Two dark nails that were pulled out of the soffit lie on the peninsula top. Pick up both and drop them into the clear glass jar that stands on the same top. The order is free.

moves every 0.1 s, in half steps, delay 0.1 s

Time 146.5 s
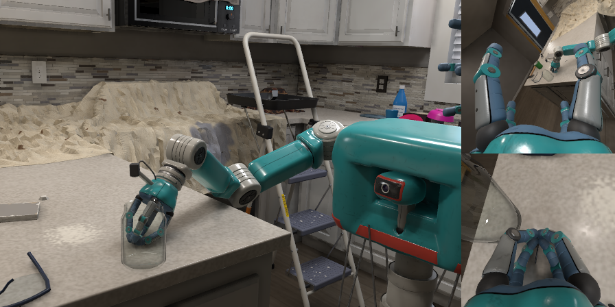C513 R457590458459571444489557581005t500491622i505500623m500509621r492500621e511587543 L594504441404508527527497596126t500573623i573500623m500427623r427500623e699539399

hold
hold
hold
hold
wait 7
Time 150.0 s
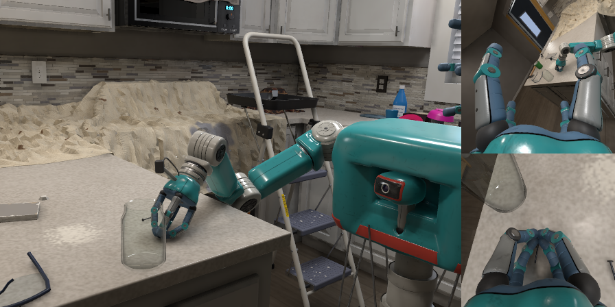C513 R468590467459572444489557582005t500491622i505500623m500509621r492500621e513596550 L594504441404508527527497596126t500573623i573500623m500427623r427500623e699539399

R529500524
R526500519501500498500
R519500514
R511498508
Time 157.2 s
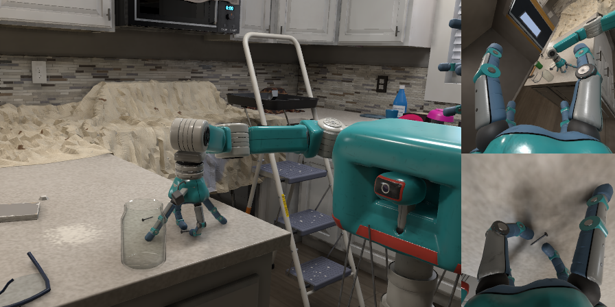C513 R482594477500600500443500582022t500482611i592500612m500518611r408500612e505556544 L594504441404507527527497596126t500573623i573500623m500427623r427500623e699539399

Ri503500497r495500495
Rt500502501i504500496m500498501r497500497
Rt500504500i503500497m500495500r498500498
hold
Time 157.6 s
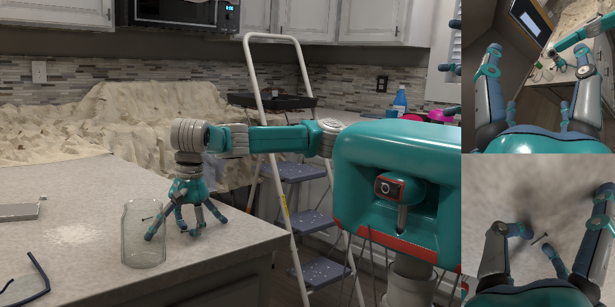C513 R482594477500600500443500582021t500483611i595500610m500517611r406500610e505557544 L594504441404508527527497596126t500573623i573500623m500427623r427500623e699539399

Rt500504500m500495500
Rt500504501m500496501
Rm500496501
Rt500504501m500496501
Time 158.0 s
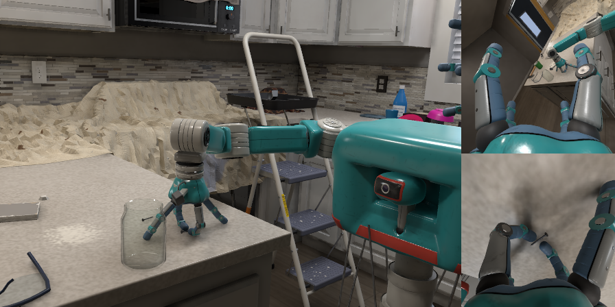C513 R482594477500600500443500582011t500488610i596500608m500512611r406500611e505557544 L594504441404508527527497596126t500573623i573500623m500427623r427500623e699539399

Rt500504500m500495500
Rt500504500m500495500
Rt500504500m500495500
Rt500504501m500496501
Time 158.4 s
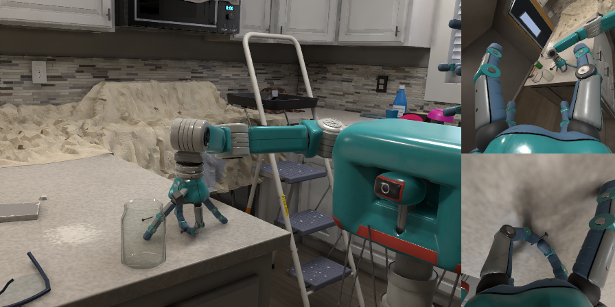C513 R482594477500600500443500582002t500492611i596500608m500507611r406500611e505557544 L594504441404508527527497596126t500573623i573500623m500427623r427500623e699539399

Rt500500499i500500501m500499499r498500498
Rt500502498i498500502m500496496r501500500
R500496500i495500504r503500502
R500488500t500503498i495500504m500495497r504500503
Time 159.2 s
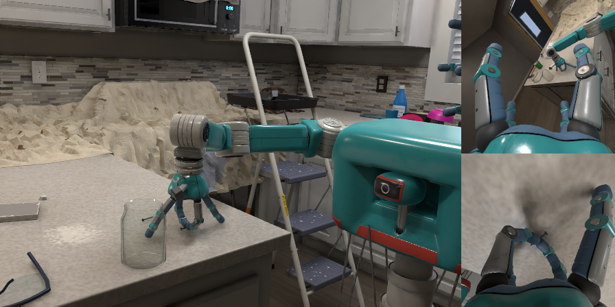C513 R482592477500600500443500582000t500494610i590500613m500505610r414500617e505555543 L594504441404508527527497596126t500573623i573500623m500427623r427500623e699539399

R502476501i494500504
R502474501i494500504
R502480501i494500503r497500498
hold
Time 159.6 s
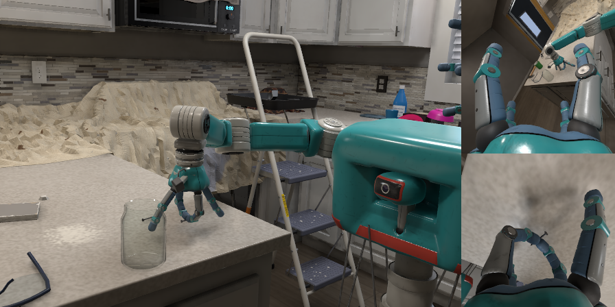C513 R482587477500600500443500582000t500494610i584500618m500505610r417500619e505553543 L594504441404508527527497596126t500573623i573500623m500427623r427500623e699539399

hold
R498484496496500502500
R494468491491500506500
R486446482483500510500
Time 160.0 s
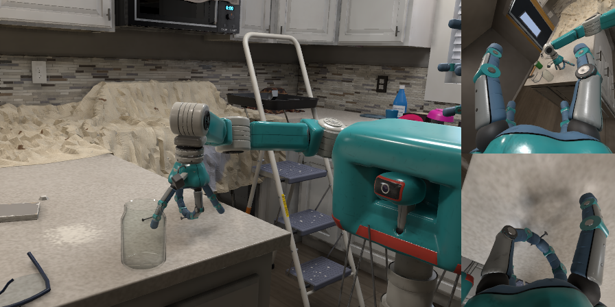C513 R482585476500600499443501582000t500494610i579500620m500505610r415500618e506552543 L594504441404508527527497596126t500573623i573500623m500427623r427500623e699539399

R480434473473500512500
R478434466469500514500
R479440462468500516500
R478448456468500516500
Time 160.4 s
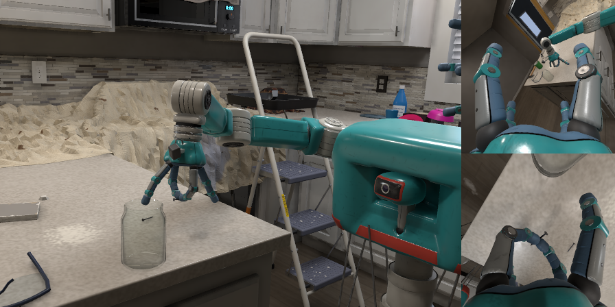C513 R478575471493598484442509581000t500494610i579500620m500505610r415500618e506547544 L594504441404508527527497596126t500573623i573500623m500427623r427500623e699539399

R478458453468498516500
R475466446468498516500
R475470444468500516500
R474476438468500516500e505504486
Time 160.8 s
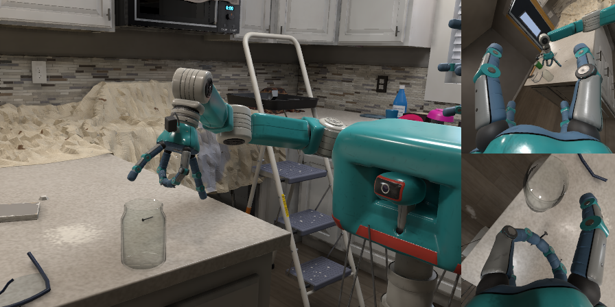C513 R472564459481589459440523576000t500494610i579500620m500505610r415500617e506546543 L594504441404508527527497596126t500573623i573500623m500427623r427500623e699539399

R473482435469500514500e508502479
R479488442476500512500
R482494454483500510500
R490498473491500506500
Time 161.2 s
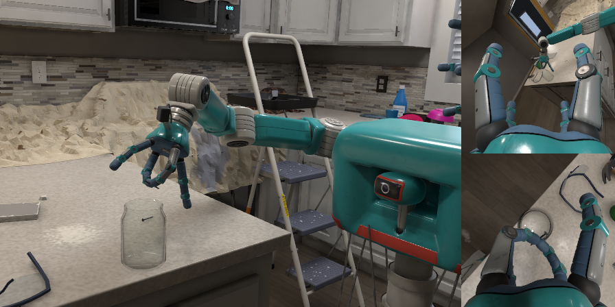C513 R466560445473576441437533571000t500494610i579500620m500505610r415500617e508546538 L594504441404508527527497596126t500573623i573500623m500427623r427500623e699539399

R495496486496500502500
R498496496497500500500
R501498498
hold
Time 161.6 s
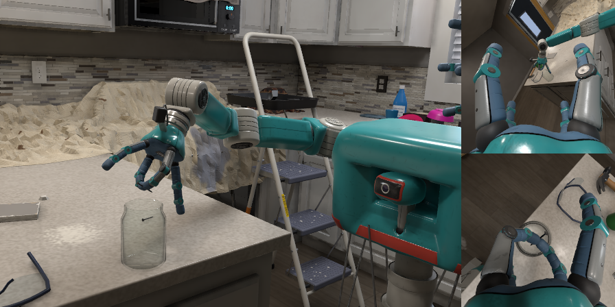C513 R465559441471572437436535569000t500494610i579500620m500505610r415500617e510547535 L594504441404508527527497596126t500573623i573500623m500427623r427500623e699539399

hold
hold
R502498497t500501499m500498498r499500499
R502500494t500500499m500499500r499500500
R502498497t500498500m500502500
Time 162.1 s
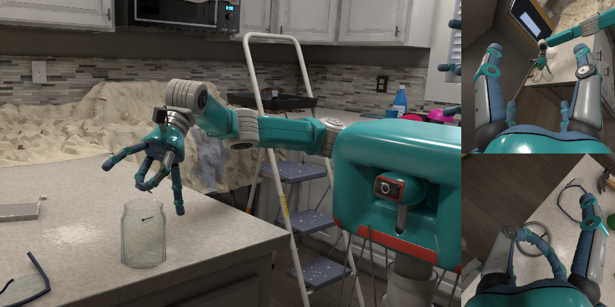C513 R465560440471572437436535569000t500494610i579500620m500505610r415500618e510547535 L594504441404508527527497596126t500573623i573500623m500427623r427500623e699539399

Rt500497500m500503500r499500499
Rt500496500i501500499m500505500r499500499
R502496504t500490501i508500495m500511501r494500496
R499494514503500502500i510500494m500510501r491500494
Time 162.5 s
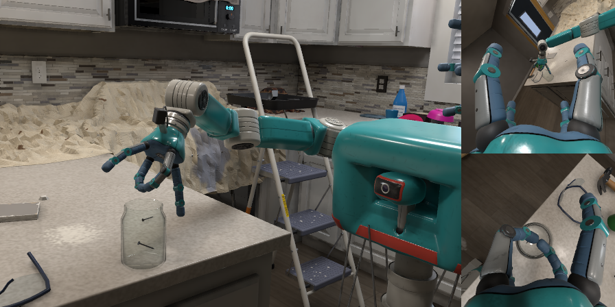C513 R465560440471572437436535569002t500491610i579500619m500507610r415500617e510547534 L594504441404508527527497596126t500573623i573500623m500427623r427500623e699539399

R495494534508498503500i513500492m500508501r491500493
R493498560515496506500r495500496
R492502581524494511500t500499500i507500495
R490508587531492508500r497500497
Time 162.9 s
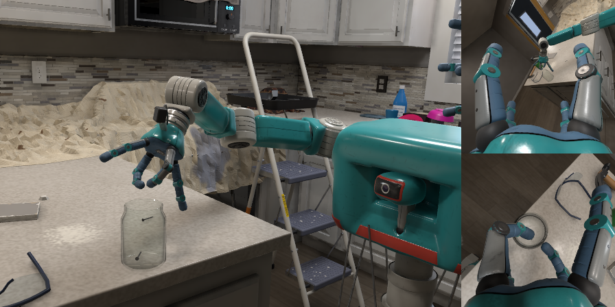C513 R464560445470574440435531570020t500483611i591500613m500516611r408500612e508547540 L594504441404508527527497596126t500573623i573500623m500427623r427500623e699539399

R489514582534490501500i502500498
R492518571535488494500r498500498
R492518564534488488500
R491520563532488484500i503500498r498500498
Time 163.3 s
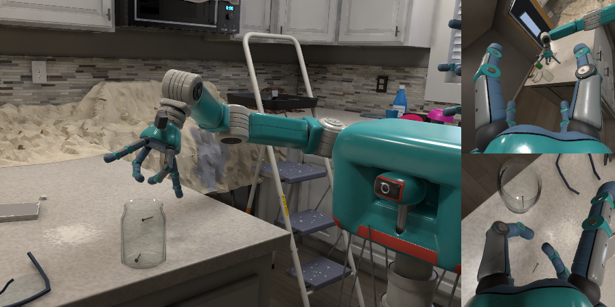C513 R461564464472586459428510569022t500482611i595500610m500517611r407500611e504546547 L594504441404508527527497596126t500573623i573500623m500427623r427500623e699539399

R492524561532486484500
R493528562531486486500i502500498
R492530564529486484500r498500498
R490536567530486483500
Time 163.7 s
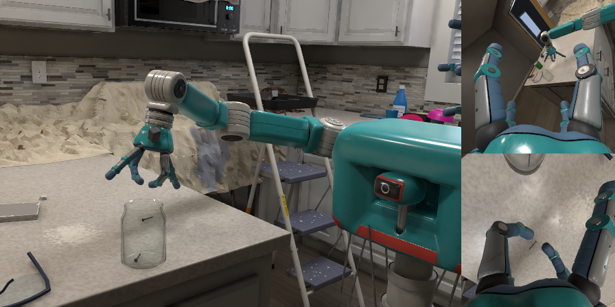C513 R459570478485597479422502563022t500482611i596500609m500518611r407500612e505544546 L594504441404508527527497596126t500573623i573500623m500427623r427500623e699539399

R491540566528488483500r498500498
R496532549518492489500r498500498
R497518530509496494500r498500498
R501508516504498498500
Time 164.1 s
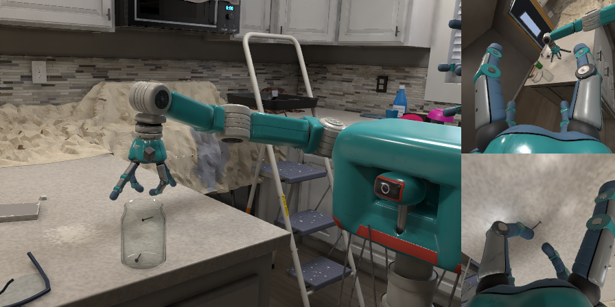C513 R457578492497600497417500556022t500482611i596500609m500518611r409500613e505545545 L594504441404508527527497596126t500573623i573500623m500427623r427500623e699539399

R501504508503498500500
hold
hold
hold
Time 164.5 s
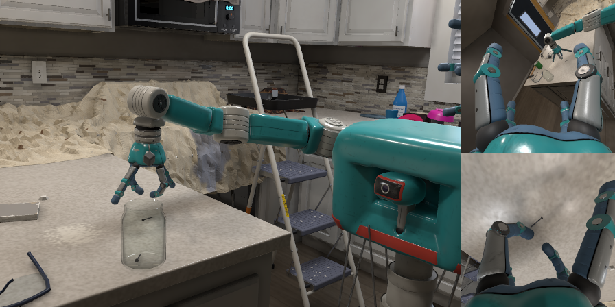C513 R457580494498600499416499555022t500482611i596500609m500518611r410500614e505546546 L594504441404508527527497596126t500573623i573500623m500427623r427500623e699539399

hold
R504522501501502498500
R506548499502504497500
R504560501e492530514
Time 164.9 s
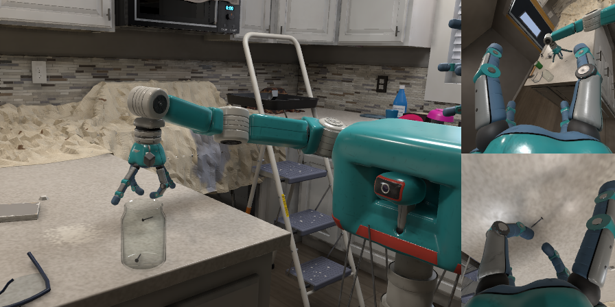C513 R457582494499600499417499555022t500482611i596500609m500518611r410500614e504547547 L594504441404508527527497596126t500573623i573500623m500427623r427500623e699539399

R503556500500502497500
R503538502
R502520501
R502506501
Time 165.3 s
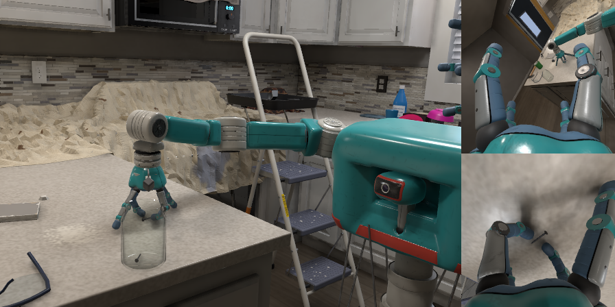C513 R458594494501600500418501557022t500482611i596500609m500518611r410500614e503553548 L594504441404508527527497596126t500573623i573500623m500427623r427500623e699539399

Rr496500496
Rr495500496
Rr494500495
hold
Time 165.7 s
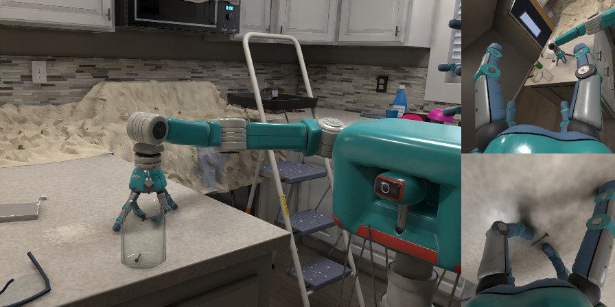C513 R458594494501600500418500557021t500483611i596500609m500517611r409500613e503554548 L594504441404508527527497596126t500573623i573500623m500427623r427500623e699539399

Rr496500496
Rt500499501m500501501r499500499
hold
Rt500502501m500498501
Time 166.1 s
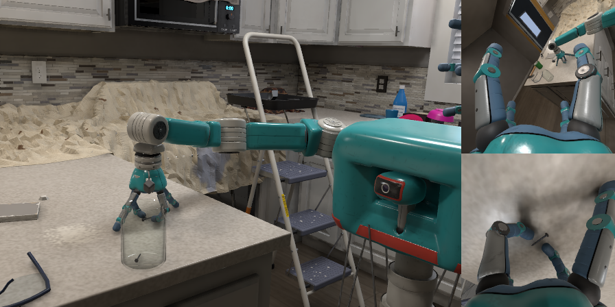C513 R458594494501600500418500557021t500483611i596500609m500518611r404500609e503554549 L594504441404508527527497596126t500573623i573500623m500427623r427500623e699539399

Rt500504501m500496501
R499502502
Rt500504500m500495500
Rt500504500m500495500
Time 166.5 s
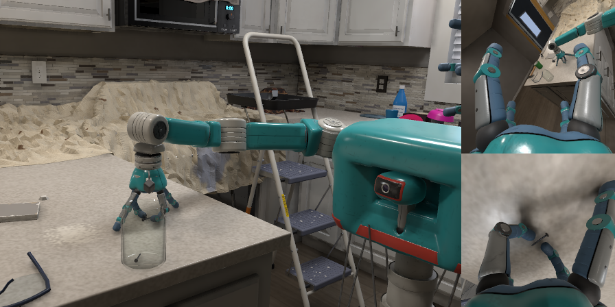C513 R458594494501600500418501557015t500486611i596500609m500515611r405500610e503554549 L594504441404508527527497596126t500573623i573500623m500427623r427500623e699539399

Rt500504500m500495500
Rt500504501m500496501
Rt500504501m500496501
Rt500504501m500496501
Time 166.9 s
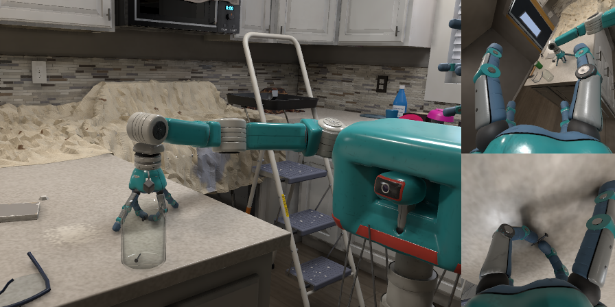C513 R458594494501600500418501557005t500491610i596500609m500510610r405500610e503554549 L594504441404508527527497596126t500573623i573500623m500427623r427500623e699539399

Rt500504500m500496500
Rt500504500m500496500
Rt500501499i499500501m500498498r499500499
Rt500502497i495500504m500495496r502500502
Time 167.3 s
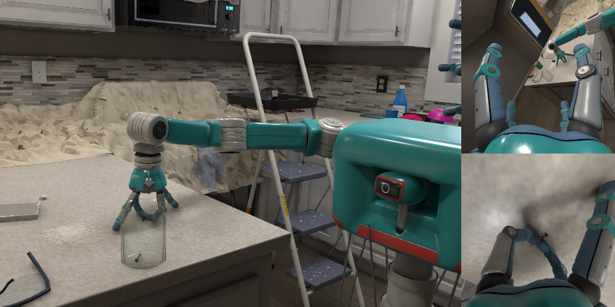C513 R458594494501600500418501557000t500495611i596500609m500507611r405500610e503554549 L594504441404508527527497596126t500573623i573500623m500427623r427500623e699539399

R502496501r505500504
R502486501t500503498i495500504m500495497r506500504
R500480500t500503499i495500504r505500504
R500478500i495500504r506500504
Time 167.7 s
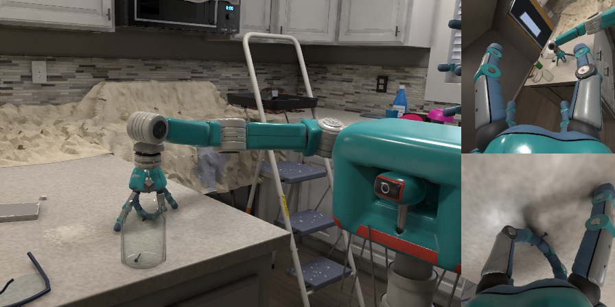C513 R458594494501600500418501557000t500495610i592500612m500506610r410500613e503553549 L594504441404508527527497596126t500573623i573500623m500427623r427500623e699539399

R502478501i494500504m500495497r506500504
R502478501i494500504r504500502
R502474501i494500504r503500502
R502474501i495500503r504500502
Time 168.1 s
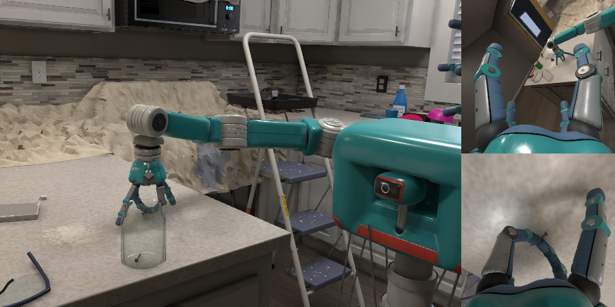C513 R457589494501600500418501557000t500495611i586500616m500506611r416500618e504551548 L594504441404508527527497596126t500573623i573500623m500427623r427500623e699539399

R502482501
hold
Ri498500501r502500501
hold
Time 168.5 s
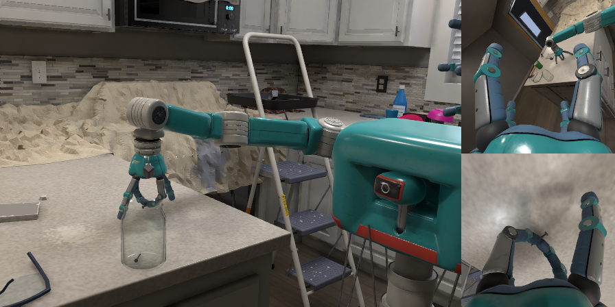C513 R458586494501600500418501557000t500495611i581500619m500506611r420500619e504549547 L594504441404508527527497596126t500573623i573500623m500427623r427500623e699539399

hold
hold
hold
hold
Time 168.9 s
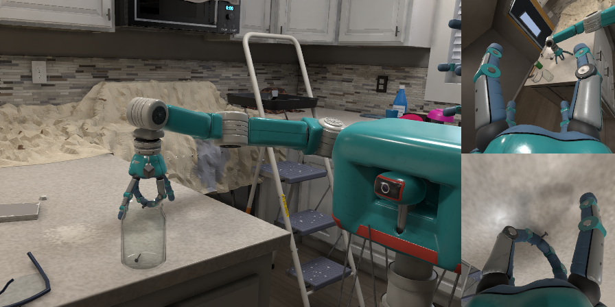C513 R458586494501600500418501557000t500495611i580500620m500506611r420500620e504549547 L594504441404508527527497596126t500573623i573500623m500427623r427500623e699539399

hold
hold
hold
hold
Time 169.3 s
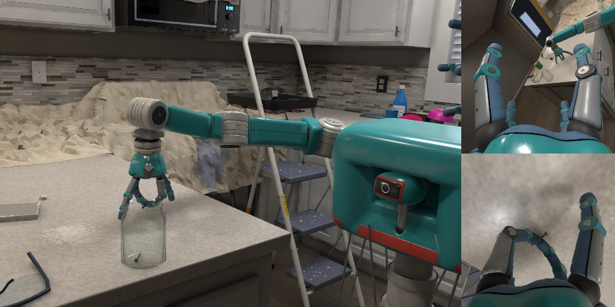C513 R458586494501600500418501557000t500495611i580500620m500506611r420500620e504549547 L594504441404508527527497596126t500573623i573500623m500427623r427500623e699539399

hold
hold
hold
hold
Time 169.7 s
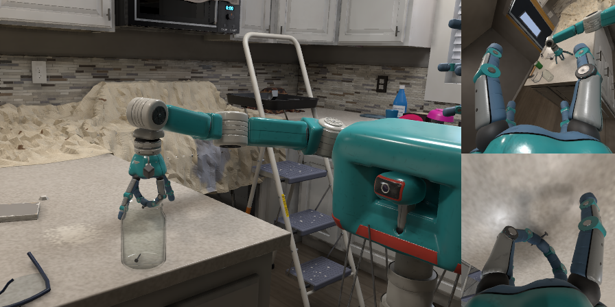C513 R458586494501600500418501557000t500495611i580500620m500506611r420500620e504549547 L594504441404508527527497596126t500573623i573500623m500427623r427500623e699539399

hold
hold
hold
hold
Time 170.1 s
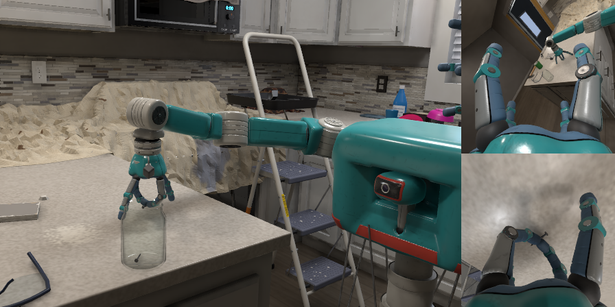C513 R458586494501600500418501557000t500495611i580500620m500506611r420500620e504549547 L594504441404508527527497596126t500573623i573500623m500427623r427500623e699539399

hold
hold
hold
hold
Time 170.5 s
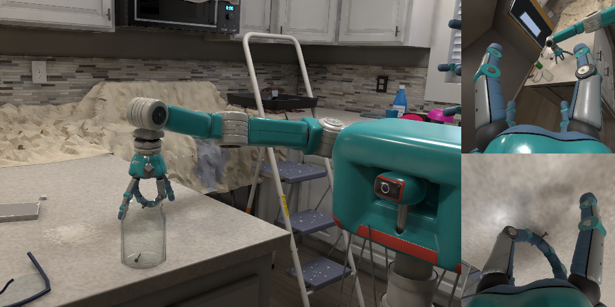C513 R458586494501600500418501557000t500495611i580500620m500506611r420500620e504549547 L594504441404508527527497596126t500573623i573500623m500427623r427500623e699539399

hold
R502486494498502503500
R503472482494504505500
R508454463485508506500
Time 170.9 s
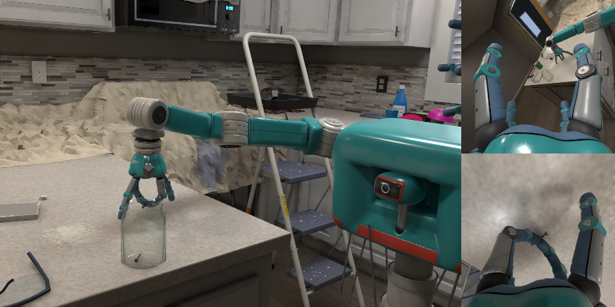C513 R458585493500600499418500557000t500495611i580500620m500506611r420500620e504549547 L594504441404508527527497596126t500573623i573500623m500427623r427500623e699539399

R510444447477512510500
R509444437472514511500
R509450437470514510500
R509454437470514510500
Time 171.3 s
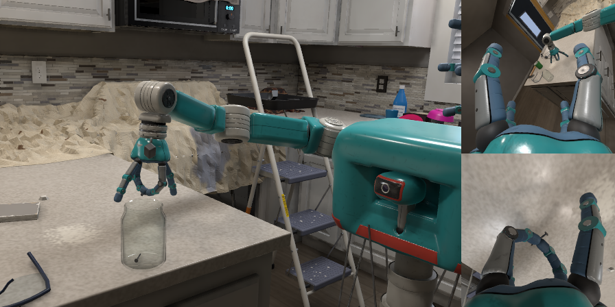C513 R459576484494599487422503562000t500495611i580500620m500506611r420500620e505545545 L594504441404508527527497596126t500573623i573500623m500427623r427500623e699539399

R508458439469514512500
R508464439469514512500
R507466438468512509500e503500500
R509470432468512506500
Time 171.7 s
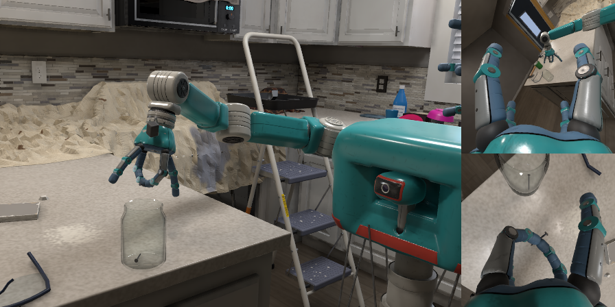C513 R461567470484593466428513568000t500495611i580500620m500506611r420500620e505545545 L594504441404508527527497596126t500573623i573500623m500427623r427500623e699539399

R510472430468512506500
R512476424470512507500
R512482424472510507500
R512490434476506505500
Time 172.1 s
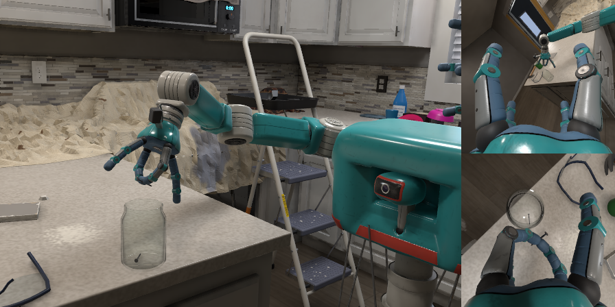C513 R463561452475580445435528570000t500495611i580500620m500506611r420500620e507546541 L594504441404508527527497596126t500573623i573500623m500427623r427500623e699539399

R509496452485504504500
R503500472
R502498487497500500500
R502498494
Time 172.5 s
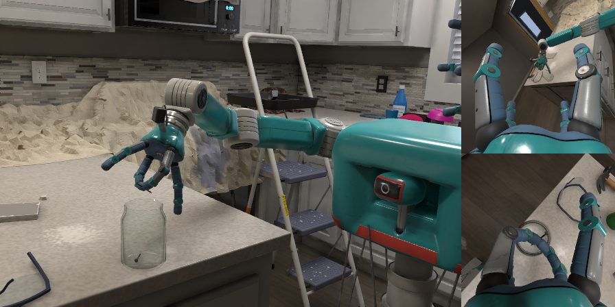C513 R464560441471572437436534569000t500495611i580500620m500506611r420500620e510547535 L594504441404508527527497596126t500573623i573500623m500427623r427500623e699539399

hold
hold
hold
hold
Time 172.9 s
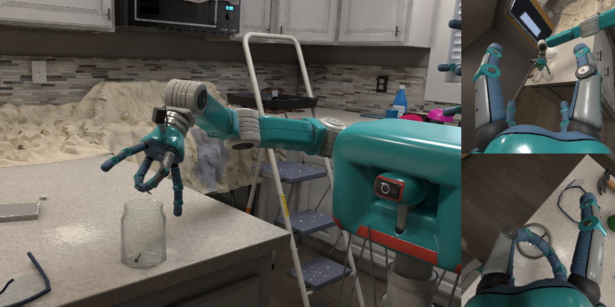C513 R465560440471572437436535569000t500495611i580500620m500506611r420500620e511547534 L594504441404508527527497596126t500573623i573500623m500427623r427500623e699539399

hold
R500496503
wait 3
R506498499t500501499m500497498
R508500499t500501500m500499500
